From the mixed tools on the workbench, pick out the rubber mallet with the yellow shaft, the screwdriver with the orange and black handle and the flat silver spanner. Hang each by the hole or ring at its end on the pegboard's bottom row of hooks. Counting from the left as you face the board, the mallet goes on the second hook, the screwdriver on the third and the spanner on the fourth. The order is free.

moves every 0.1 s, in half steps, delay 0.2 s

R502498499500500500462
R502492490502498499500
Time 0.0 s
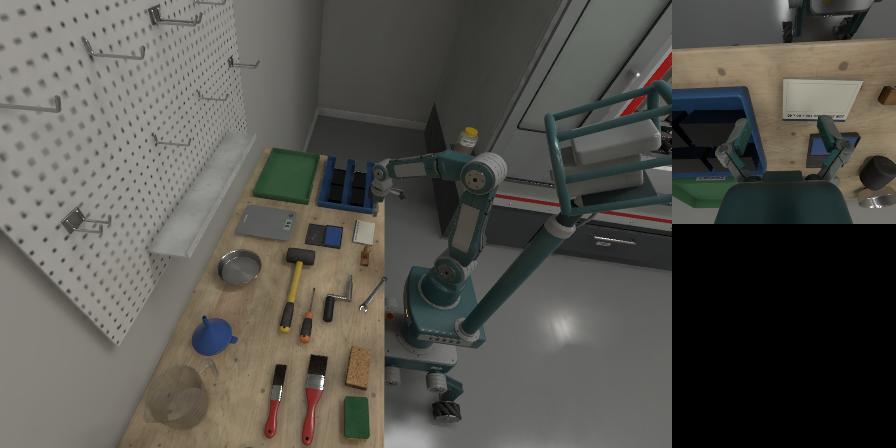C546 R562719483500600500490500400070

R503486474503492496500
R502476454504486494500
R502468436504482489500
R503466422504478487500
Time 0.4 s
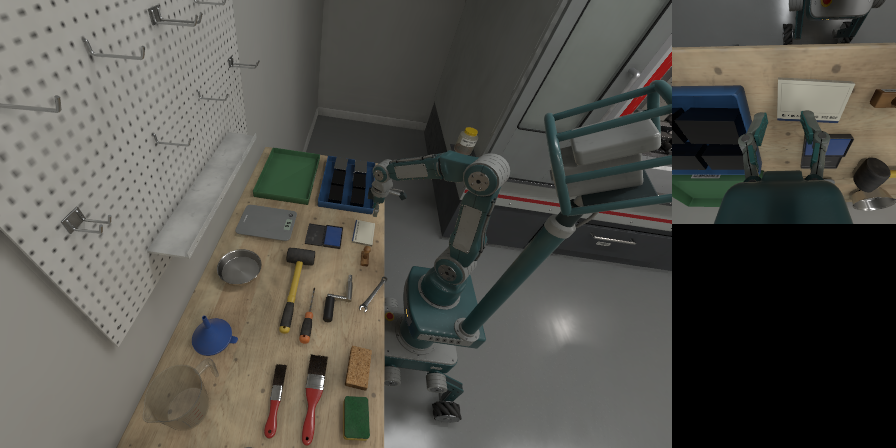C546 R562718479502600501494502400032

R504470415506474486500
R504478415506470486500
R502484416506470486500
R503492418505470484500
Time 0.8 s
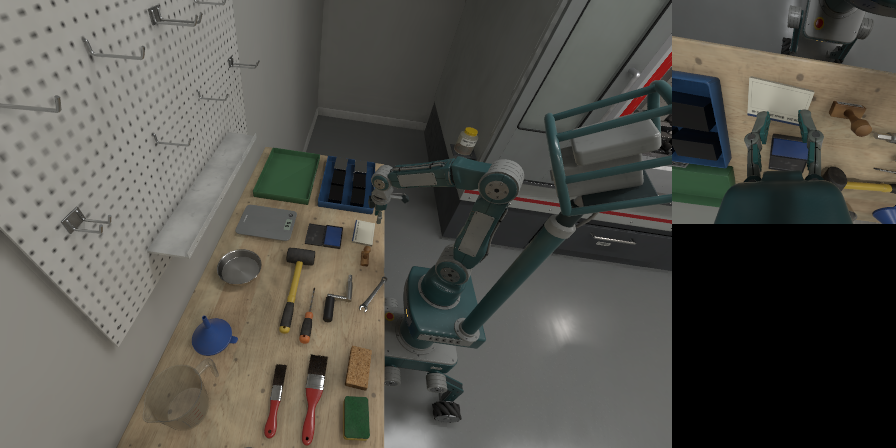C546 R563711460512599508515506401032

R502498420507468483500
R501500423507468483500
R503500422505470484500
R503500422505470484500
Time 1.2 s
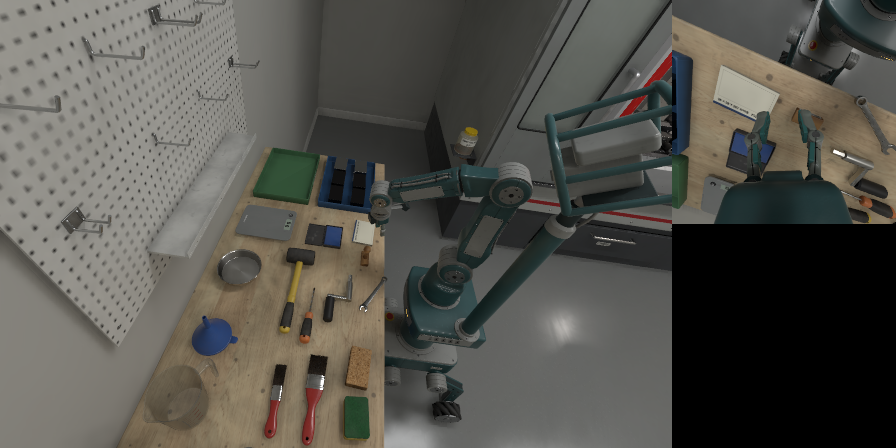C546 R563710445520597517535509407032

R502500420507468483500
R501502423507468483500
R501504423504470482500
R501510426505470484500
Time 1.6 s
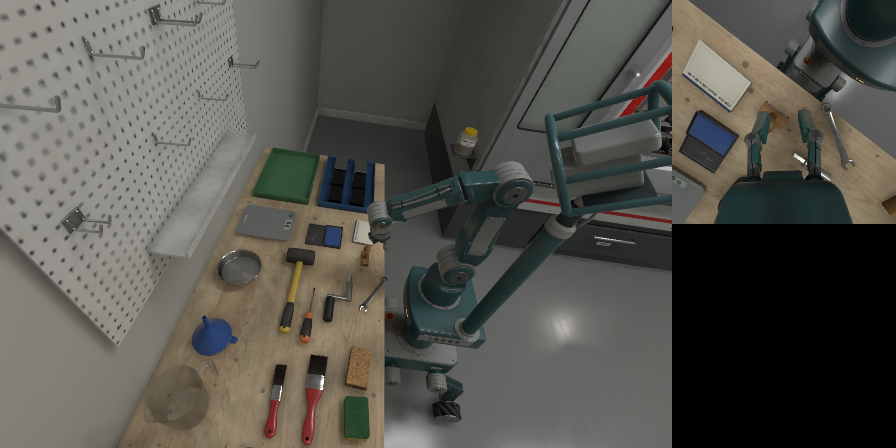C546 R563711426527592529559508420032

R502522428505472484500
R502534432504474487500
R501540439504478487500
R502538450504482489500
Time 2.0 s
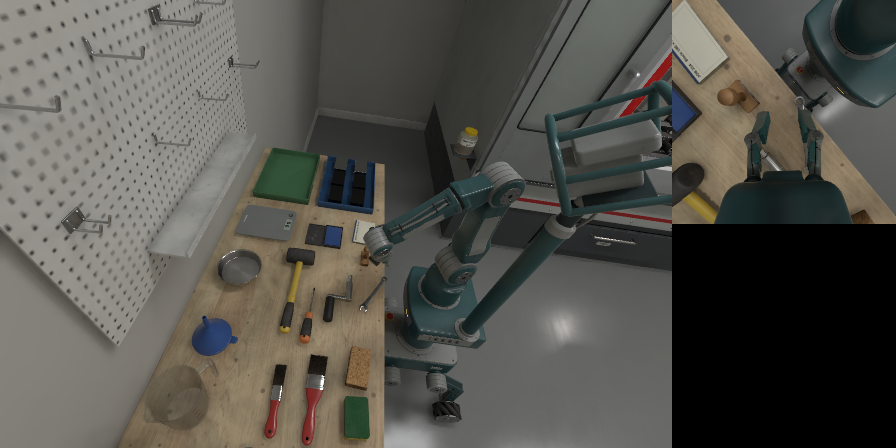C546 R563716410530587539575504434032

R502532463501486493500
R501520479500492496500
hold
hold
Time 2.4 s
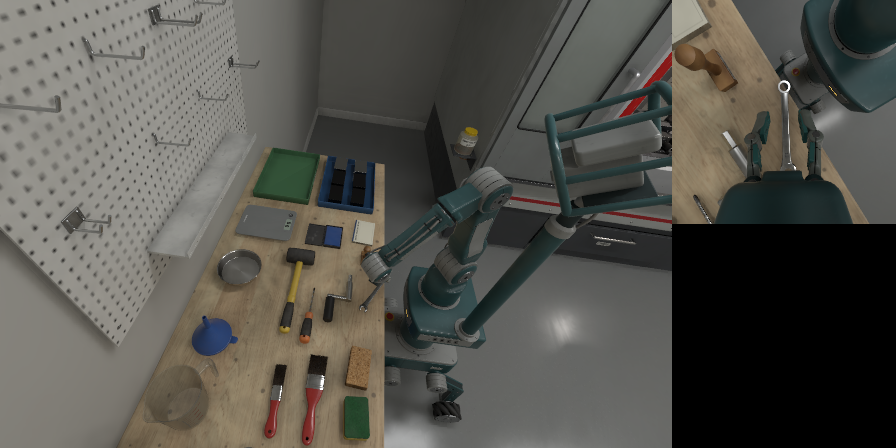C546 R563723401531584545582500443032

R501498502498500501500
hold
R501502502
R501514502
R498528501500502500500
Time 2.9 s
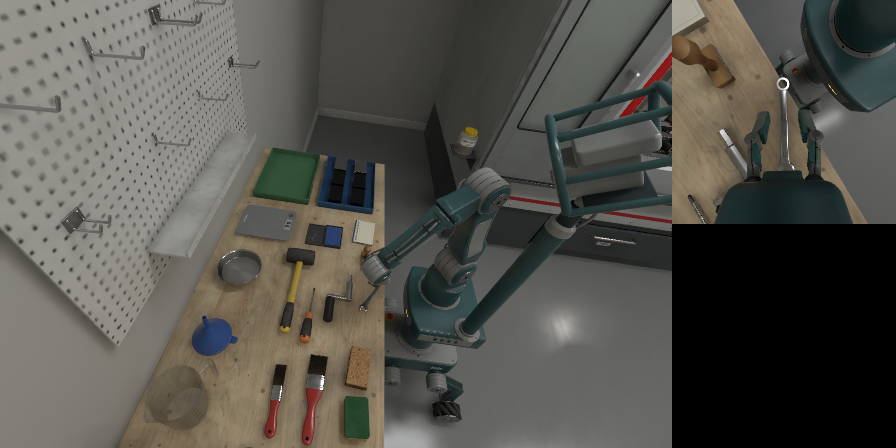C546 R563723401531584544582500443032

R498542501500504500500
R498548501
R498544501
R501536502
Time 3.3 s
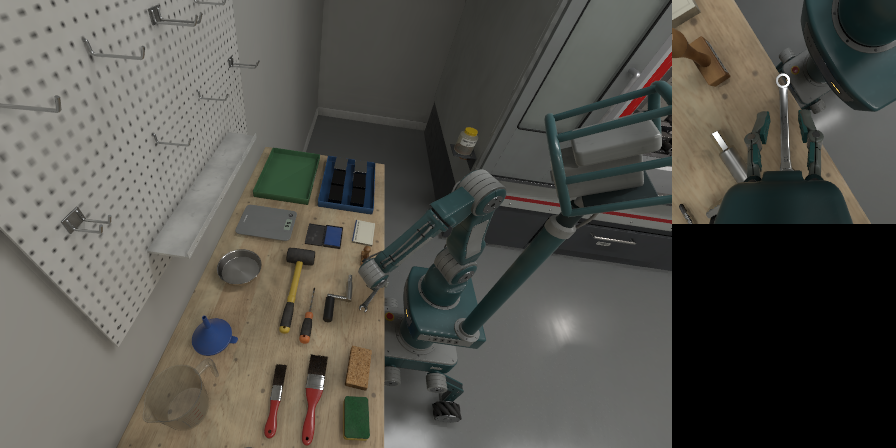C546 R562729401531584544581500442032

R501526502
R501518502
R501508502
hold
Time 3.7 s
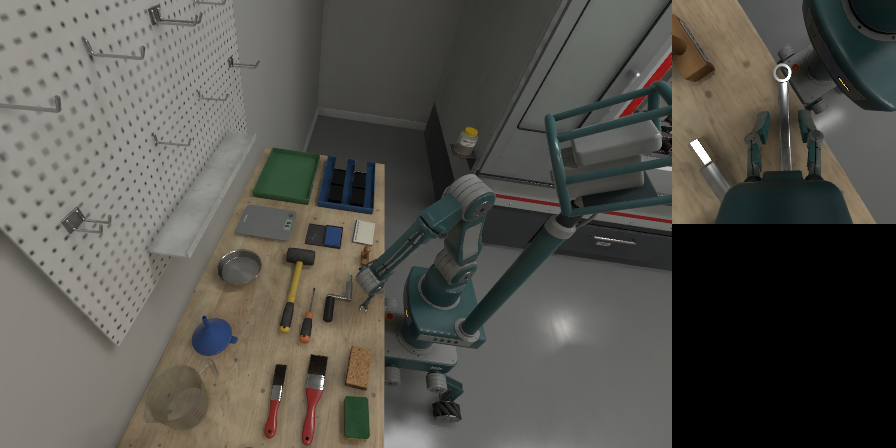C546 R562738401532584544581500441032

hold
R503502501498500501490
R503502501500500500490
R503502501500500500490
R502502504500500500490
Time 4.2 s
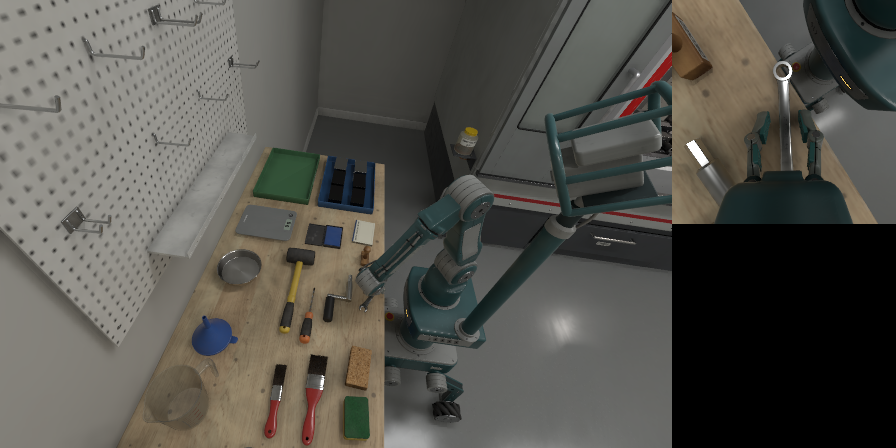C546 R562739401531584544581500441027

R502502504498500501490
R502504504498500501491
R504504503500500500493
R504504503500500500493
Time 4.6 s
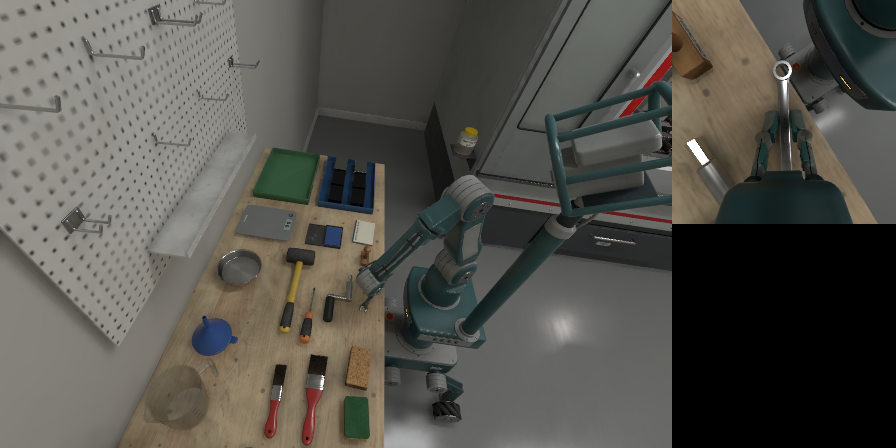C546 R562738401531584544581500441013

R504502503499500498494
R504492503
R504478503
R501454502
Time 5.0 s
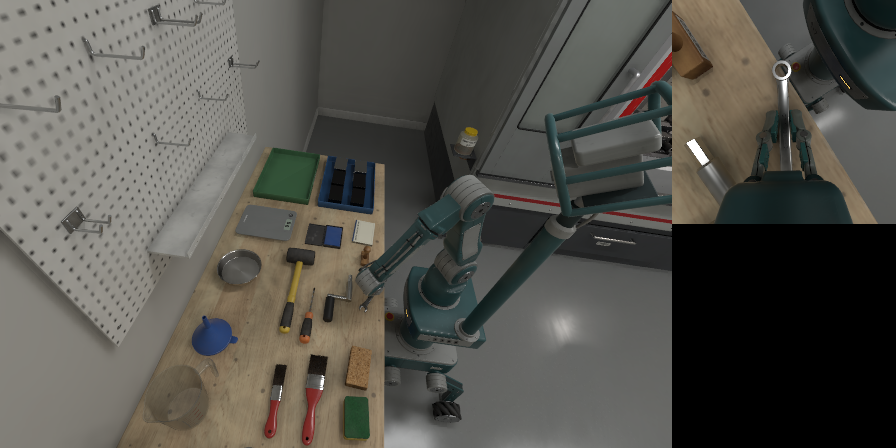C546 R562738401532584544581500441012

R501432502
R501414502
R501404502
R500402500
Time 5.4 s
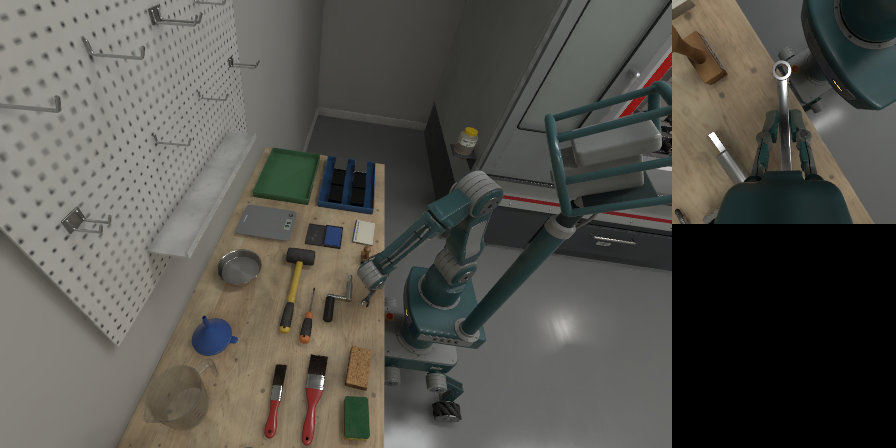C546 R562725401532584544581500442012

R503412501
R503430501
R503450501
R501472502
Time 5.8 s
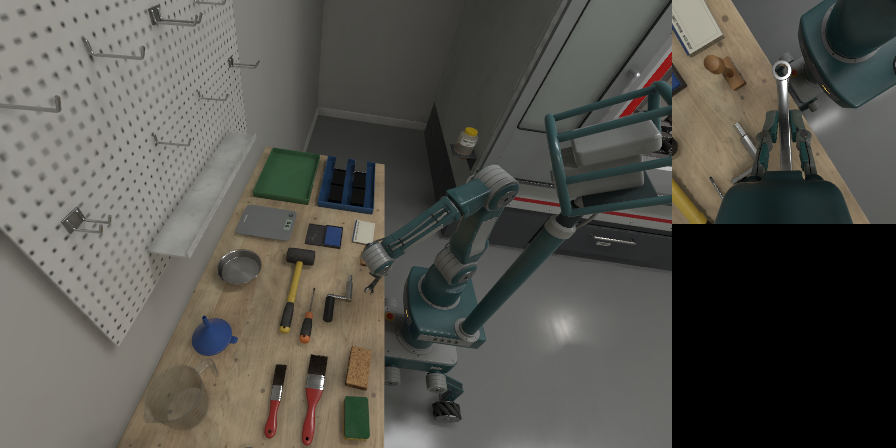C546 R562707401532584543581500441012

hold
hold
hold
hold
hold
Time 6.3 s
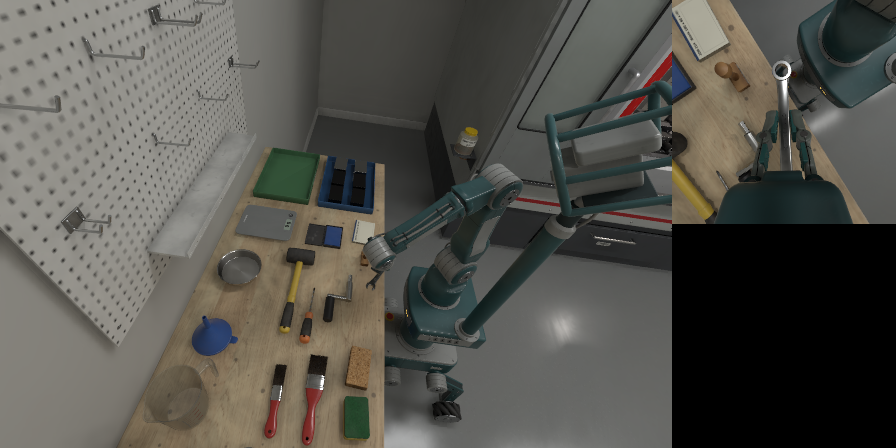C546 R562704401532584544581500441012

R502496504
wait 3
B500496500
B501484500
R503496505 B502469500
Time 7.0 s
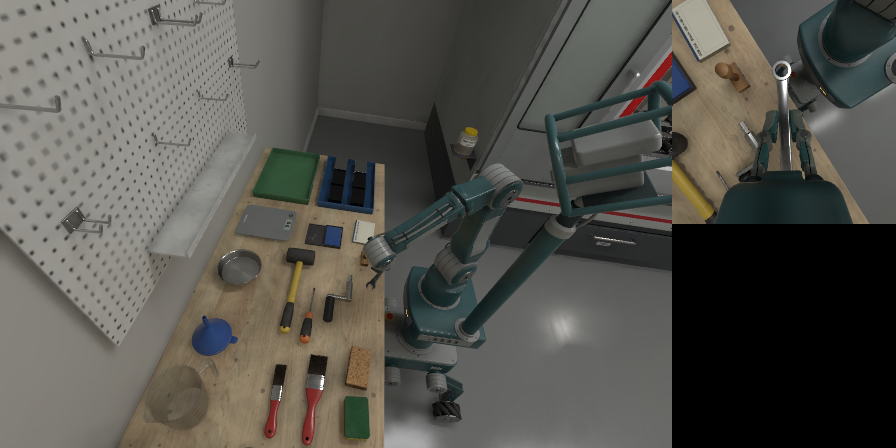C546 R562704401532584544581500441012

B504455500
B504445500
B504441500
B504441500
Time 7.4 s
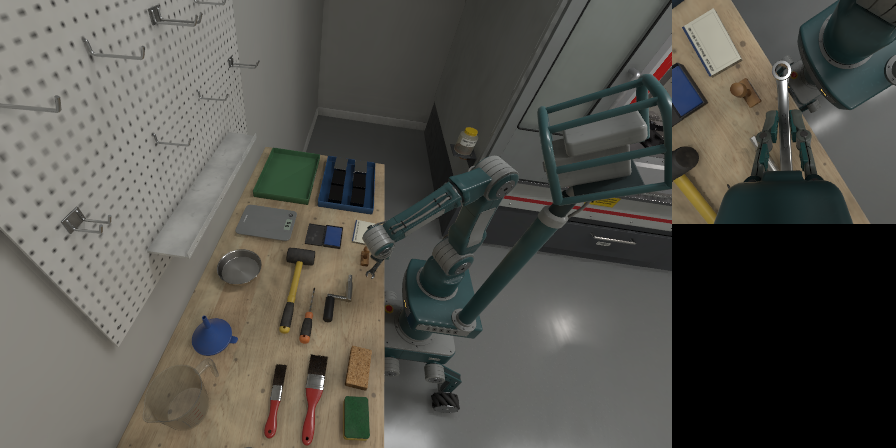C546 R562704418532584544581500441012

B504447500
B504456500
B503469500
B501484500
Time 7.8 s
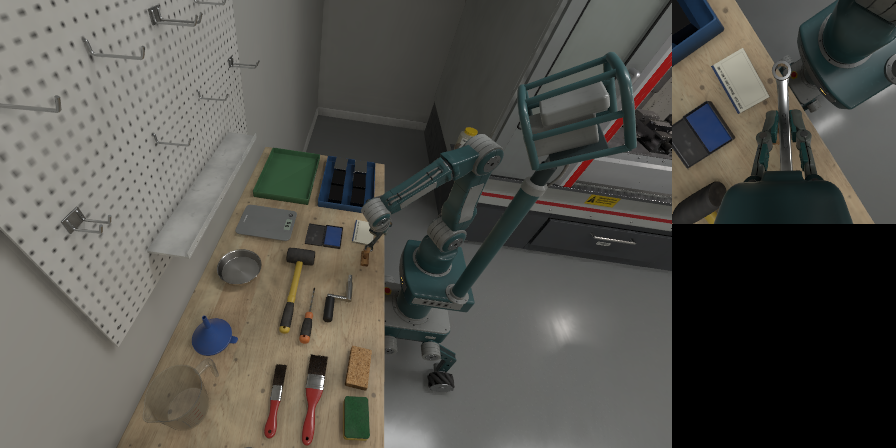C546 R563704443532584543581500441012

hold
hold
hold
hold
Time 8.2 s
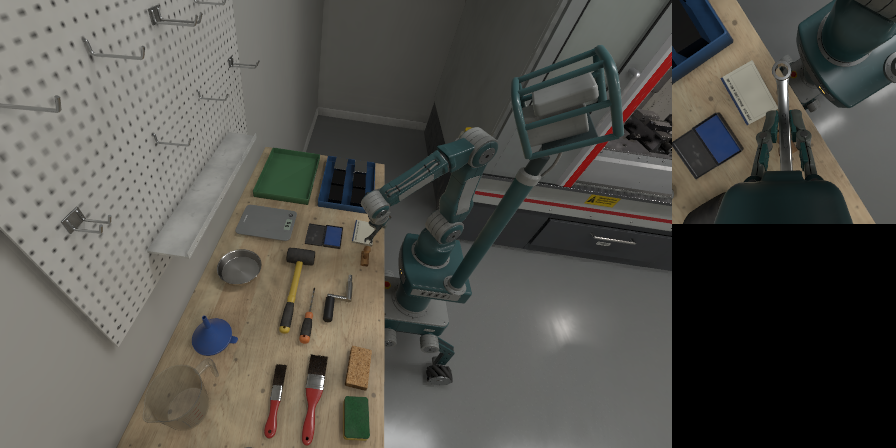C546 R563704446532584544581500441012

hold
hold
hold
hold
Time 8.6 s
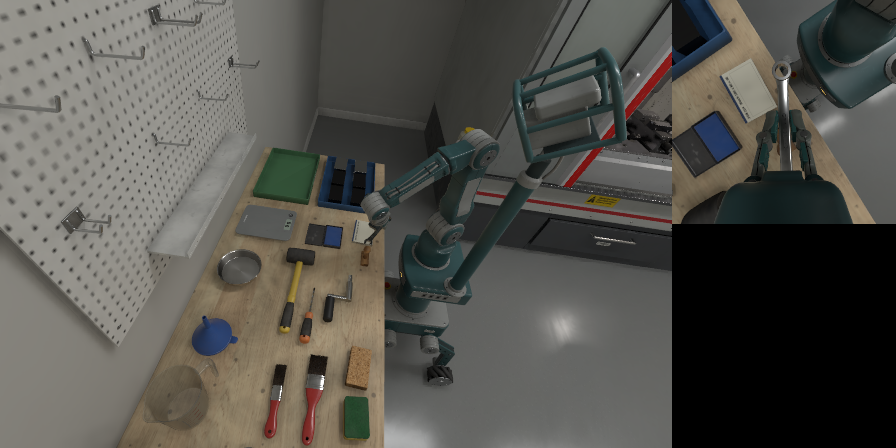C546 R563704446532584544581500441012

hold
R496490506499496507500
R491484509500492513500
R485476514499488521500
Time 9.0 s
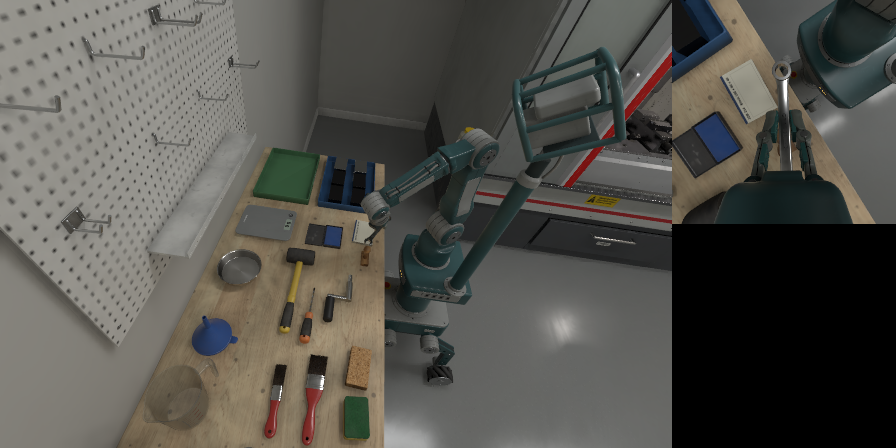C546 R562703447530585544582501442012

R479470517500486527500
R476466519500484531500
R474466520501482533500
R475466522502482530500
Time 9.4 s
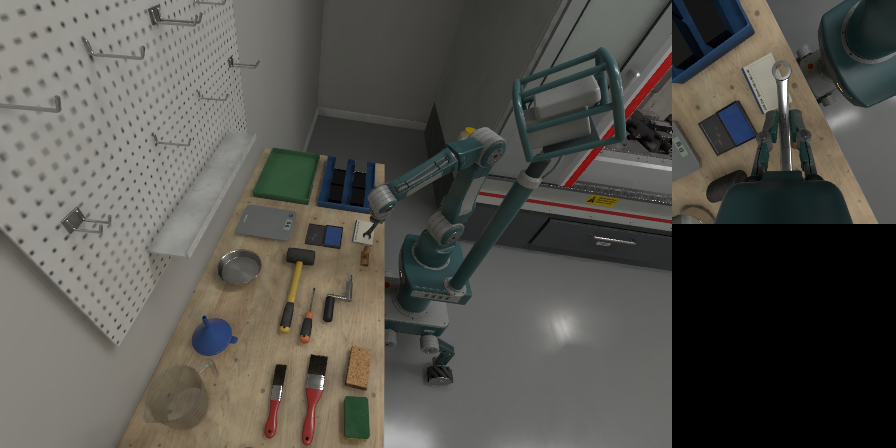C546 R558698449509588546585517451012

R475464522502482530500
R472462521503482532500
R472460521503482532500
R473458522505482531500
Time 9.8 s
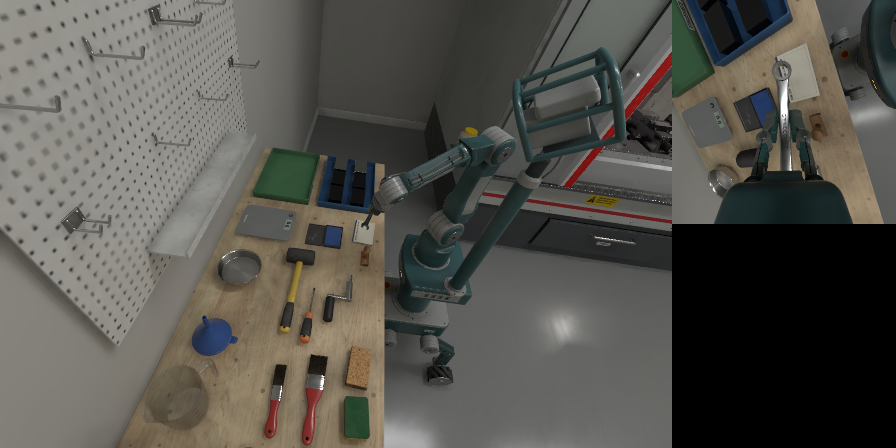C546 R552691454483587547585537463012

R471458523506482530500
R470456524508482529500
R468456525508482529500
R468452525511482530500
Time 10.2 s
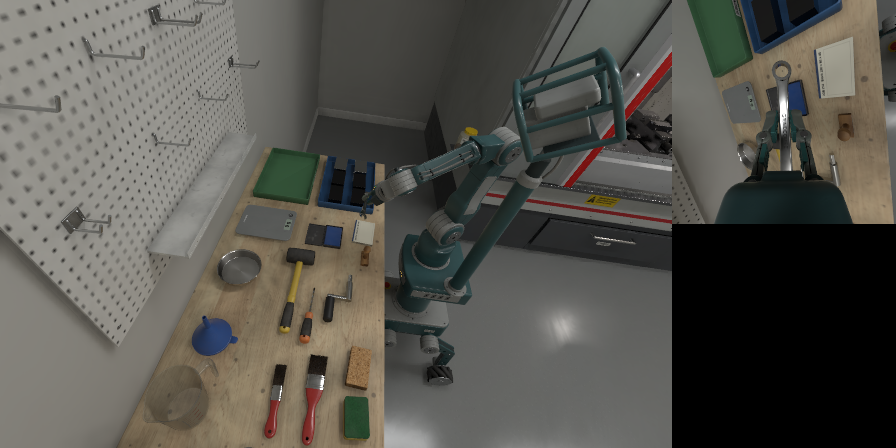C546 R546683458461579547580554474012

R466450526513480529500
R465448529514480527500
R463446530515482526500
R463446528520482526500
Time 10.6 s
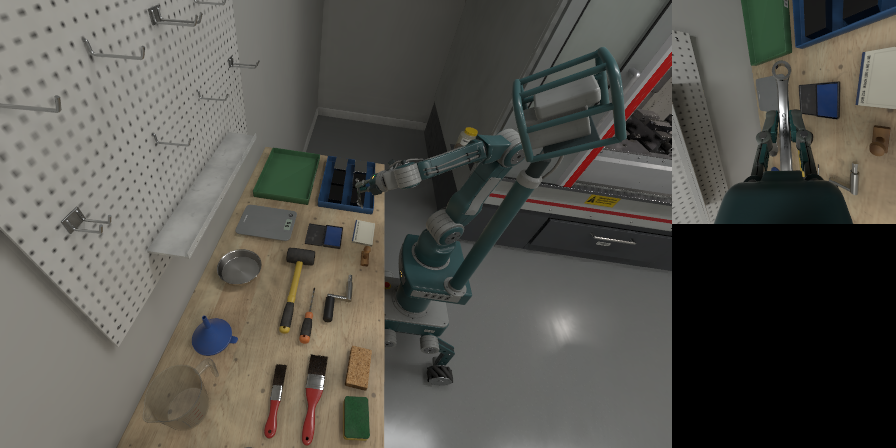C546 R538672464437563545568573492012

R461446529521482523500
R460444531522480520500
R458442532523480520500
R458442532525482519500
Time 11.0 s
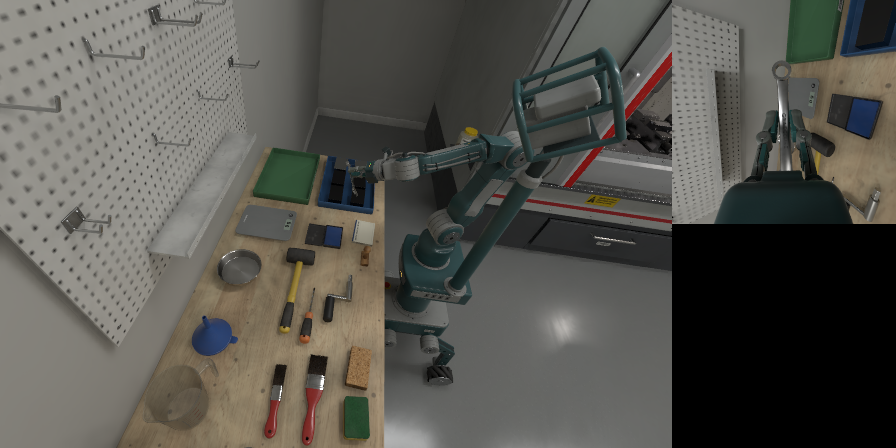C546 R529661470422545543554583512012

R456442533526482516500
R456442533527480513500
R454444532528480511500
R454444532527482509500
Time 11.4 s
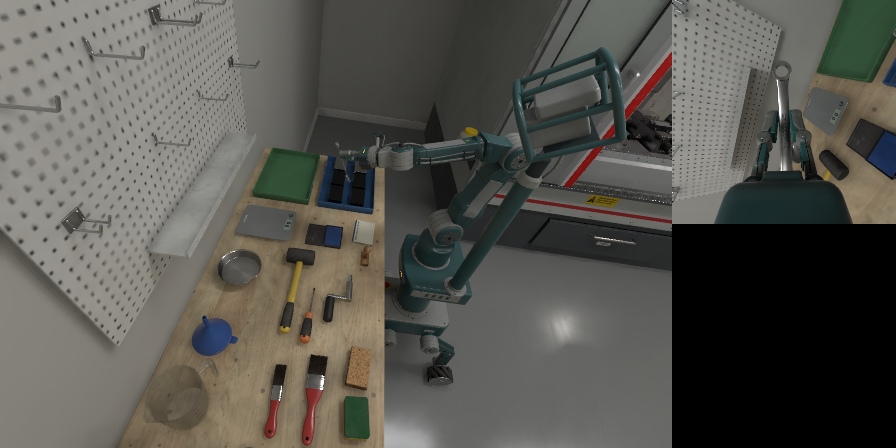C546 R521651476413529539543584533012

R452446533529482508500
R452448533530480505500
R452450533530480503500
R454448532530482501500
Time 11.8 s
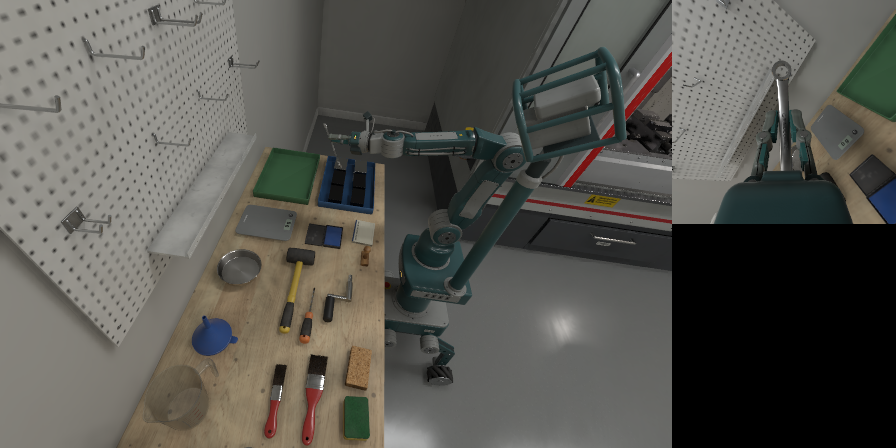C546 R509638483406516529531575558012

R455450531530482501500
R455450530530482498500
R455452530530482496500
R456454529531484495500
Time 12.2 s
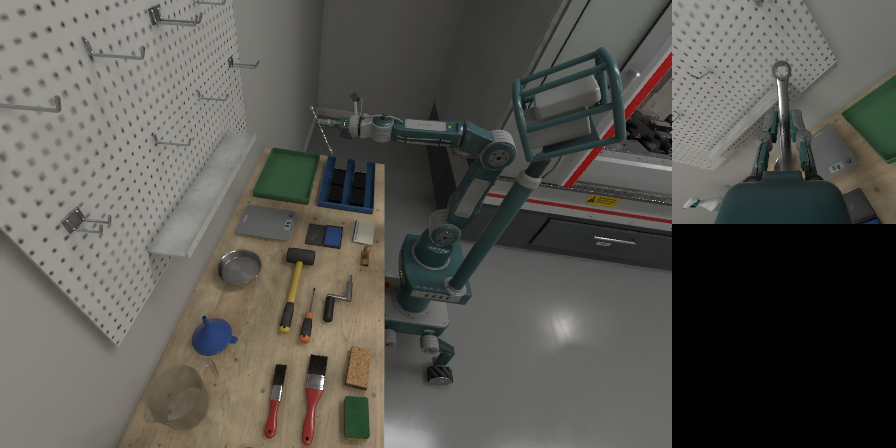C546 R499629490402511519522560577012

R456454529531484495500
R458454528530484494500
R458456528530484494500
R460456527530486494500
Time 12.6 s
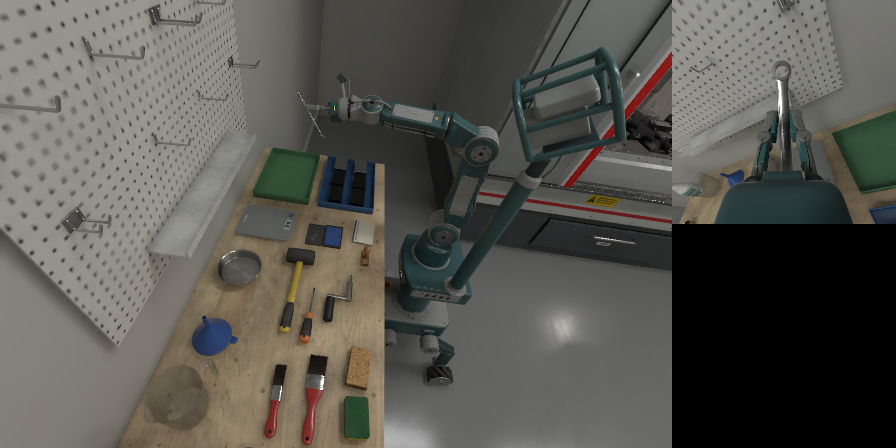C546 R489620496401513509514539591012

R460458527533488495500
R460458527533488495500
R458458528533488495500
R460456527533490495500
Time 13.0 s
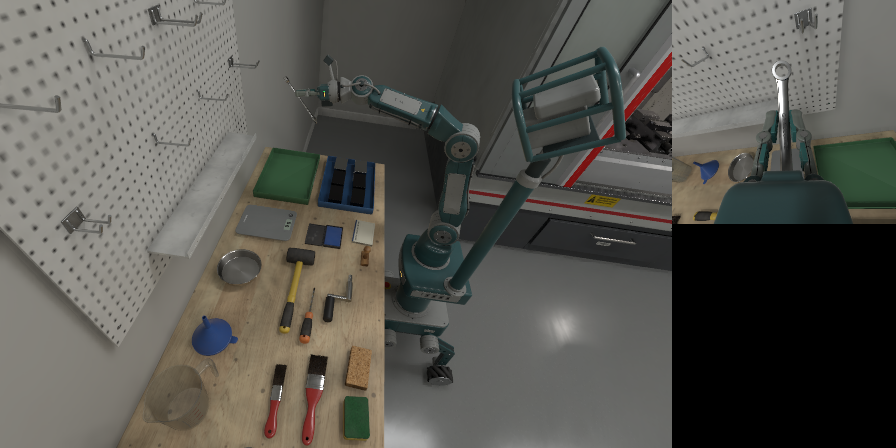C546 R479612502401517503506516599012

R462458526531492495500
R471466522525494496500
R479476517520496499500
R491484509512498501500
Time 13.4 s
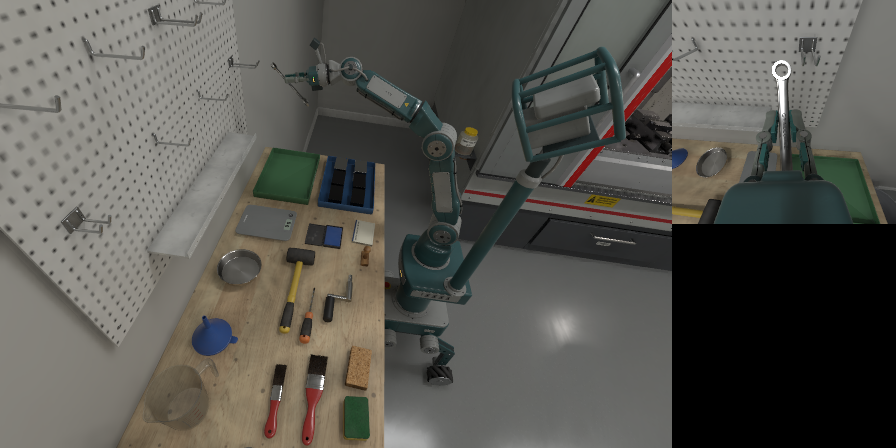C546 R471605507402521501500495600012

R499492503
hold
hold
hold
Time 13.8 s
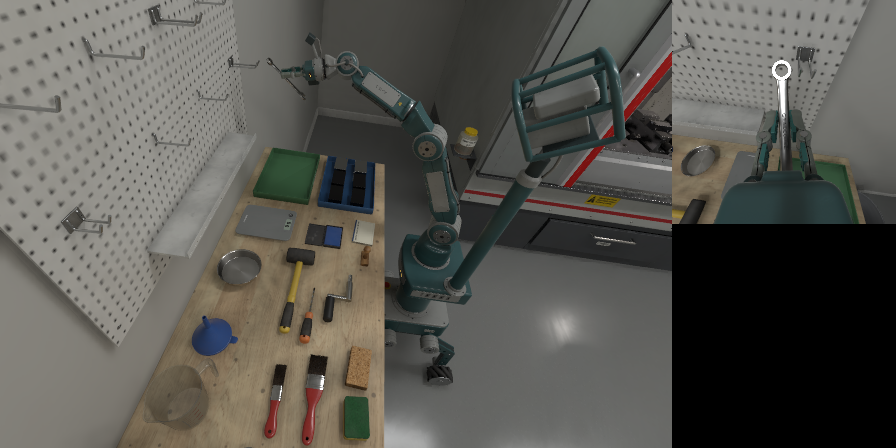C546 R469603508402521501499488599012

hold
R504494500
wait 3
R492498506499502498500
R479500515496504497500
R464504523494504496500
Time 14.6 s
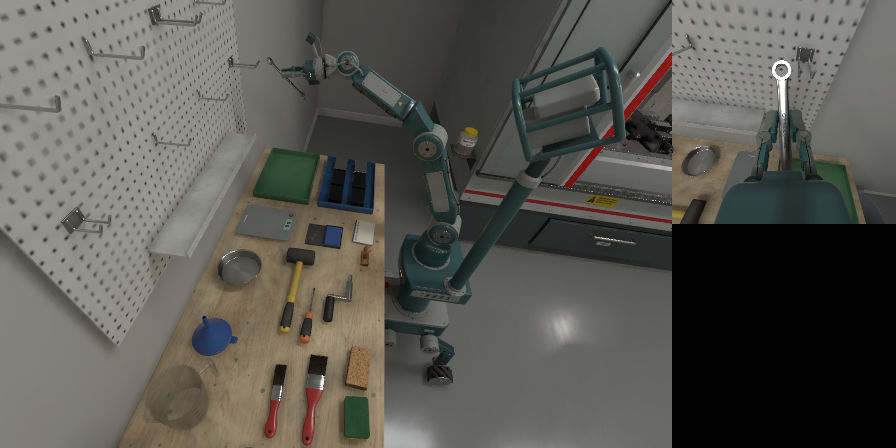C546 R469602508402521501499488599012

R462502526494506496500
R466506522495506498500
R478510514
R486512507
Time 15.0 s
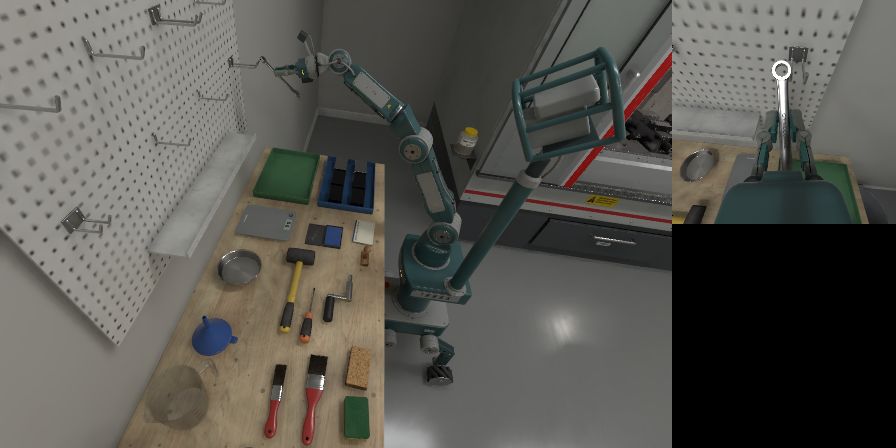C546 R461604513403525504502492600012

R490514503499500503500
R493514499501500506500
R495514498501500511500
R491516500501500515500
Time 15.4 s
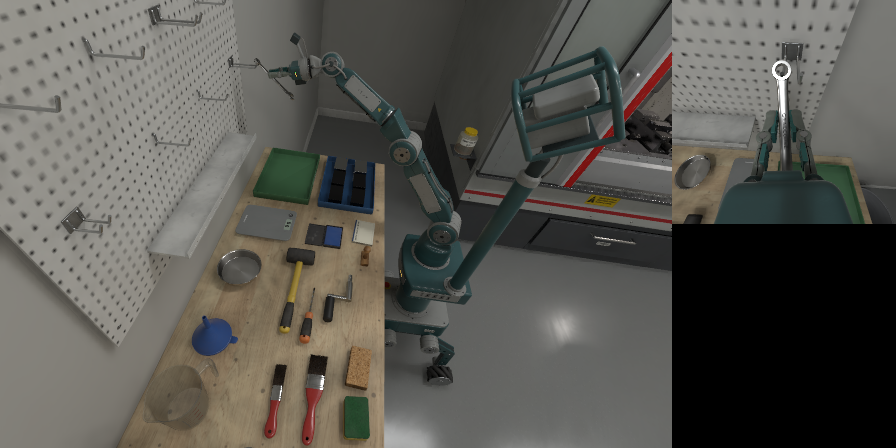C546 R458607514403523505503493600012

R492514502503500519500
R492514502502500521500
R492512502502500521500
R489510501502500521500
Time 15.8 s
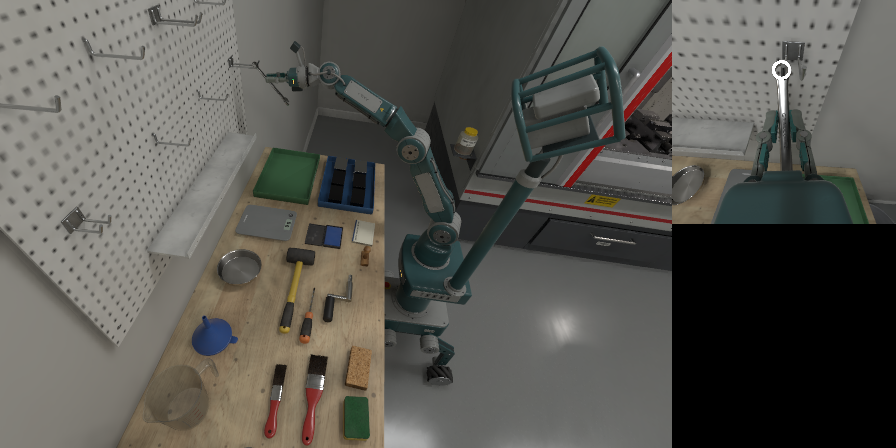C546 R455611515401511505504492600012

R485508501502500521500
R483506502503500523500
R483506502503500523500
R485504501502502521500
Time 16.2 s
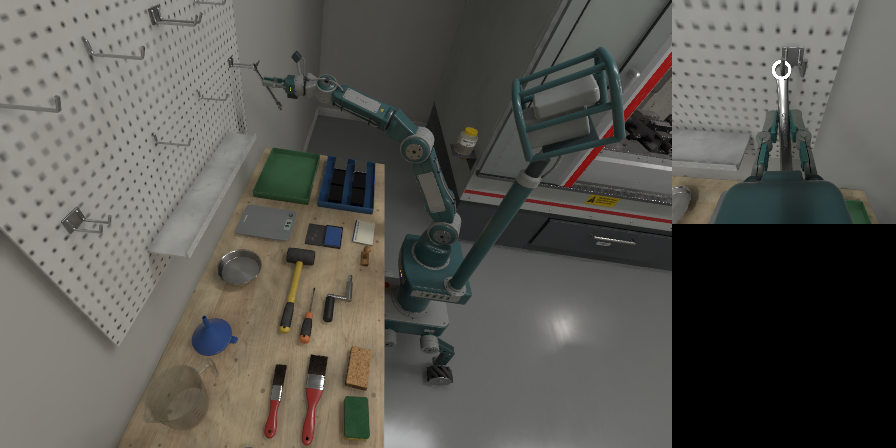C546 R452614515400495505505491599012

R483502502502502521500
R483500502501500524500
R483502502501500524500
R485500501501502524500
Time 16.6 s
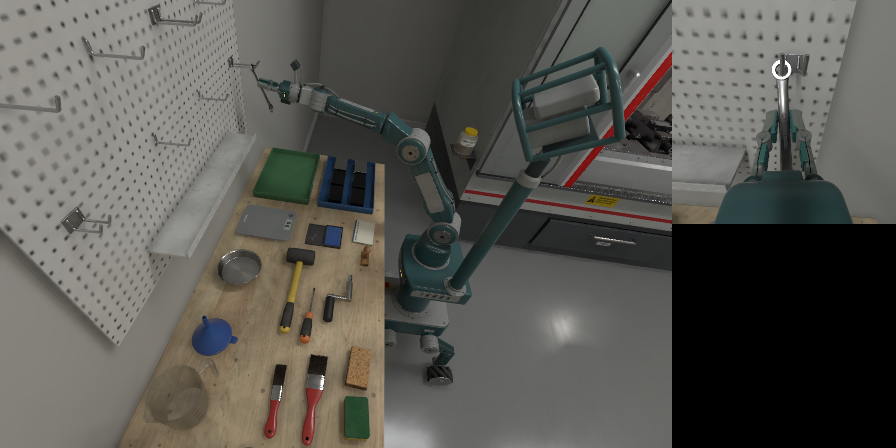C546 R448616515402479505507491599012

R483500502500502522500
R486500503499500521500
R489500501499500516500
hold
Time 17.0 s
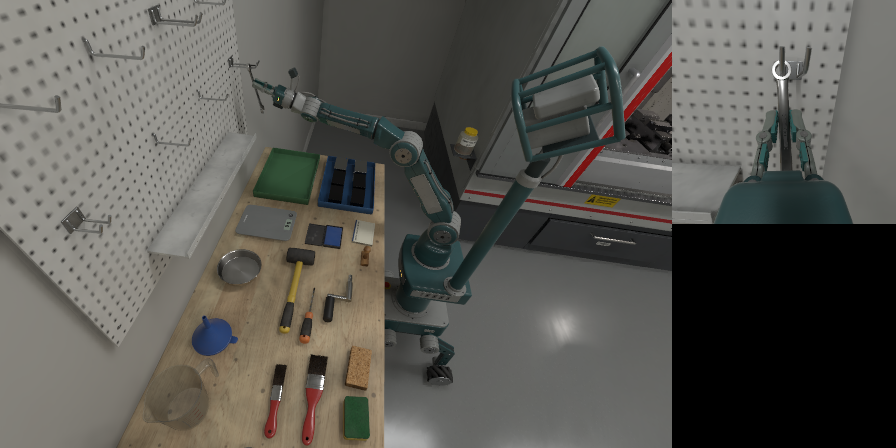C546 R444617516406465506509492599012

hold
hold
hold
R503496501501500502536
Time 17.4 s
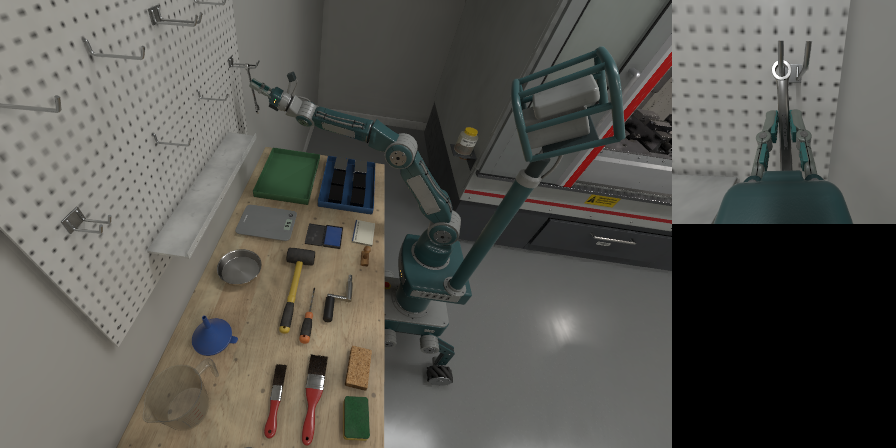C546 R442617516409459506510493599012

hold
hold
hold
hold
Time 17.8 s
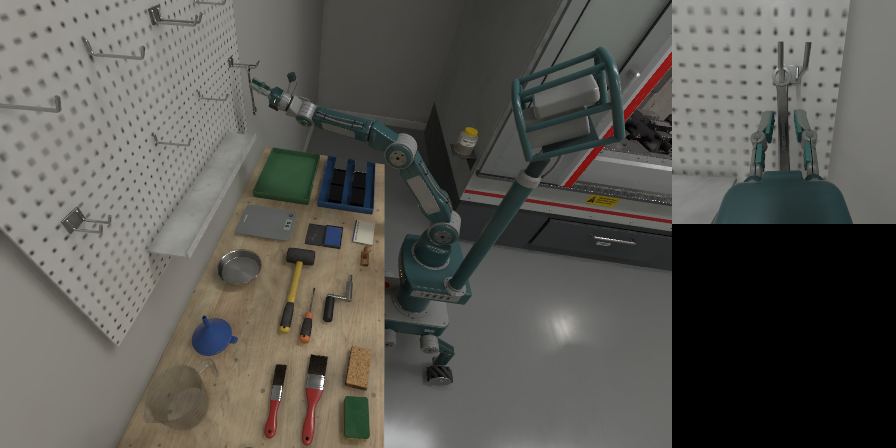C546 R442617516409458506510493599038

hold
R504498500
R515500499
R530500496
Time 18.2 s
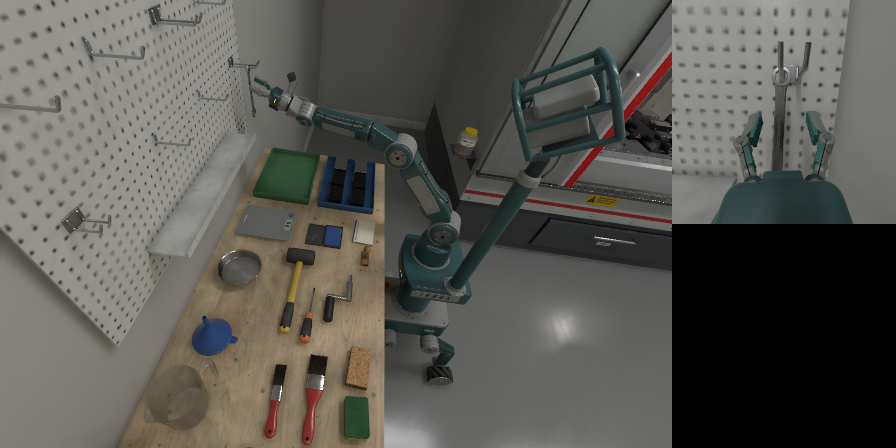C546 R442617516409458506510493599048

R549500495
R564504494
R578510490
R582516485499498498500
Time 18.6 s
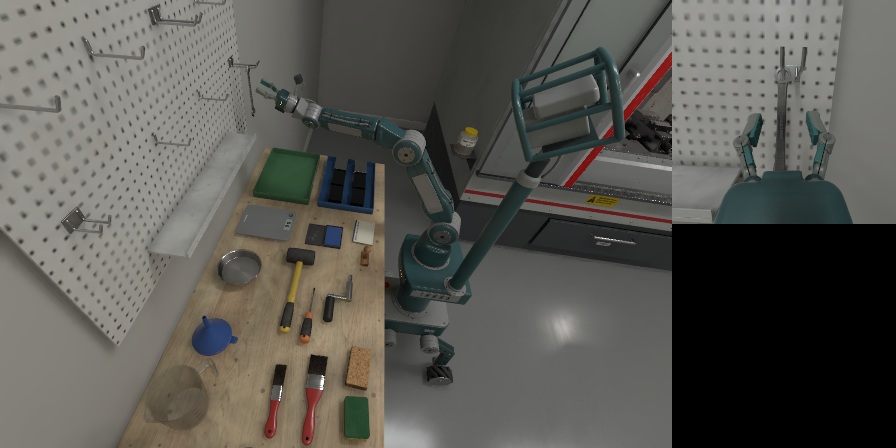C546 R452618515409458506510493599048

R578524472502494495500
R570534456505490493500
R553544437510486488500
R537550423511482486500
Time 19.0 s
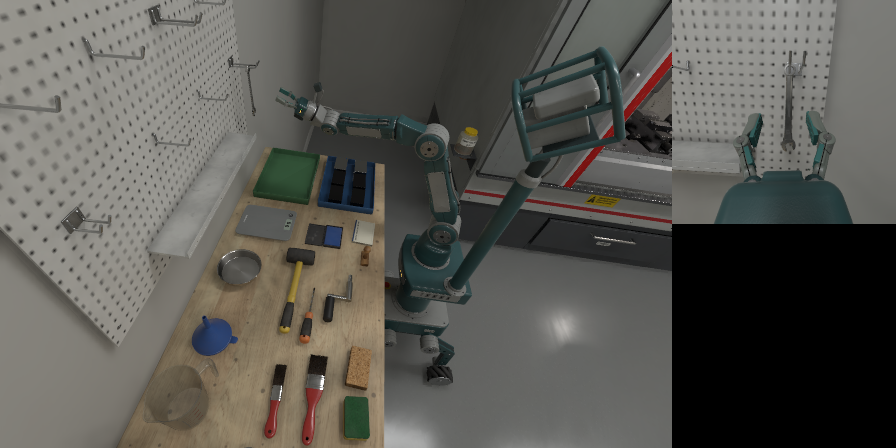C546 R468624509408461502506491599048

R526554410512478483500
R522556406513476482500
R519558405515474481500
R518558403514474479500
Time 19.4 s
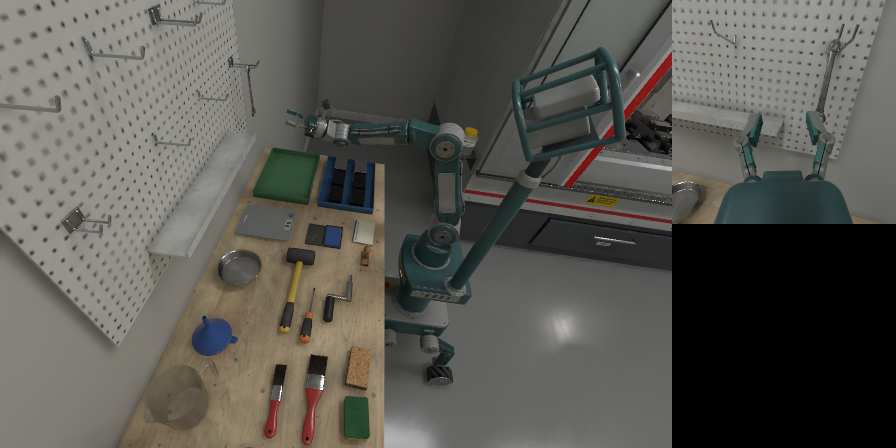C546 R474636491405472486490483598048

R521556404514474479500
R521558404515474481500
R520556407513476482500
R522556406515476481500
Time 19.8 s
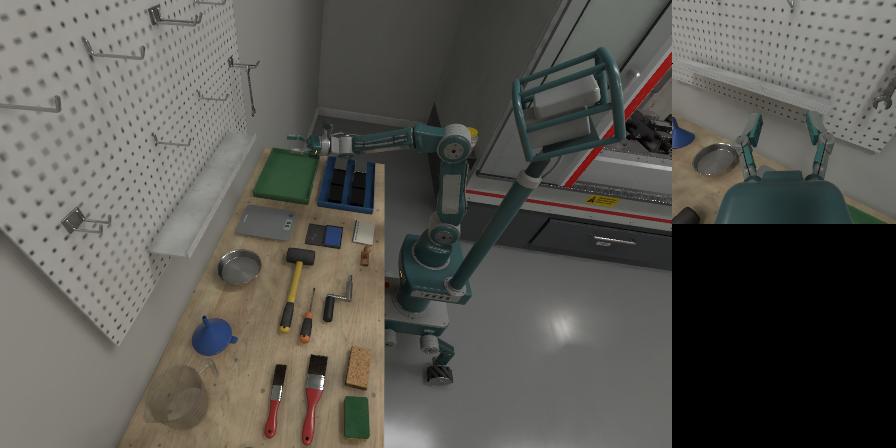C546 R478649470407488466470475592048

R522556406515474481500
R522558406512474480500
R522558406512476480500
R523556408515476481500
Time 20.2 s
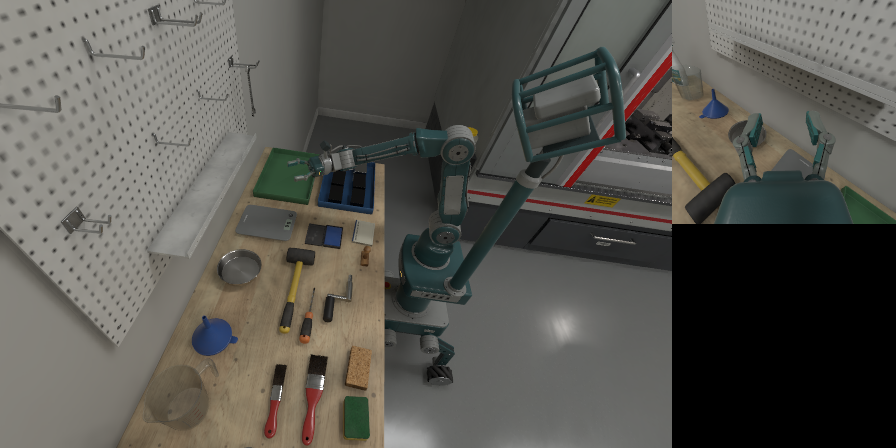C546 R482662450414505450451472582048

R522556410515476481500
R523558408513474482500
R523556408513474482500
R524554410513476482500
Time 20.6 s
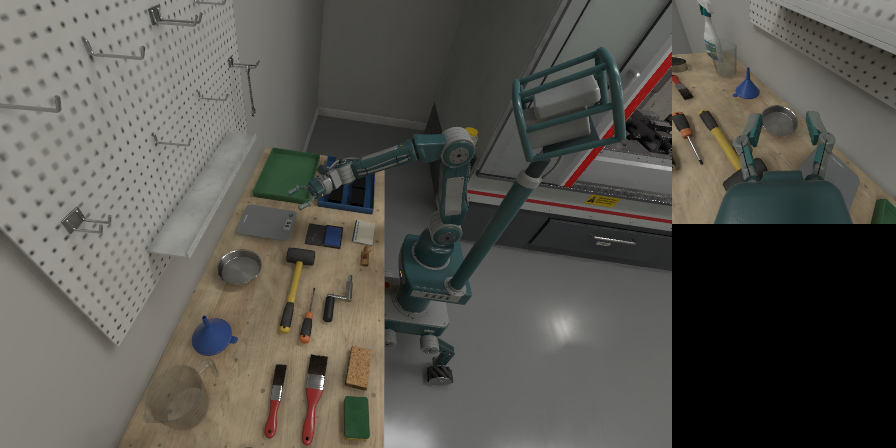C546 R486673432424520438435472571048

R522554410512476480500
R524556410514476479500
R523556412515476481500
R522554410513476482500
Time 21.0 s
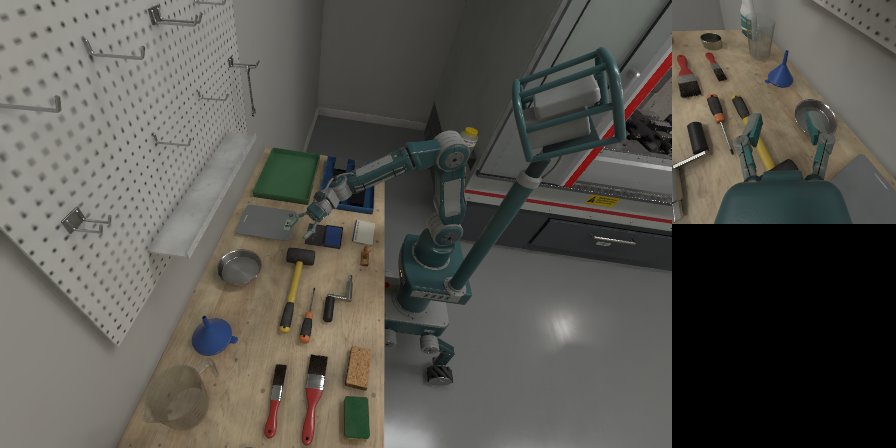C546 R491688409442538428419477553048

R524556410513476482500
R525554411513476482500
R523554412513476482500
R524556414512476483500
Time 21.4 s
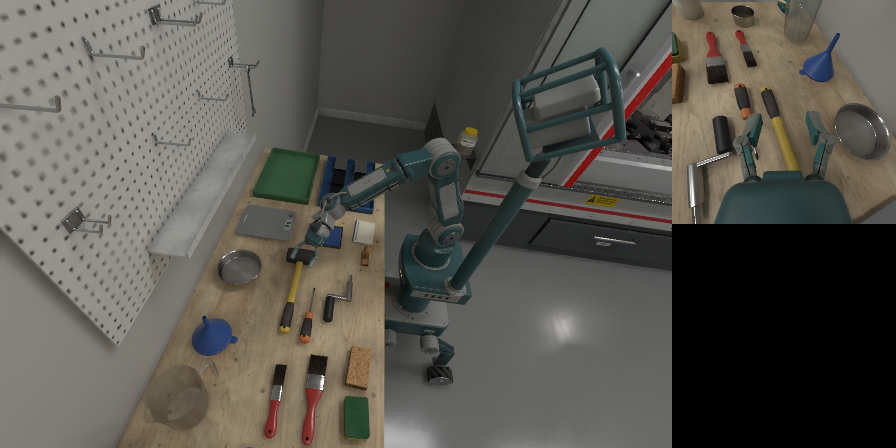C546 R495701389461553424408484536048

R522560419512478483500
R520562425511480486500
R517564436509484487500
R516558447508486489500
